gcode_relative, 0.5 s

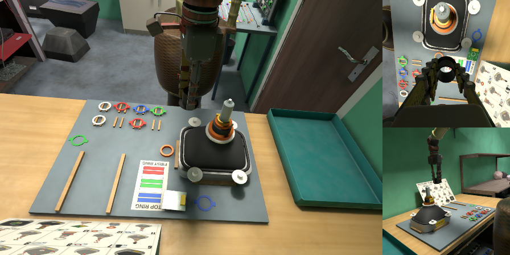R 655 73 1076, 0 0 -100, 96 30 0, 33. Base. Camera 1040 96 1400, -66 -1 -75, -13 99 10

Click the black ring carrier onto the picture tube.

G91 G1 X-30.7 Y88.6 Z25.4 A0.0 B0.0 C0.0 S26.1
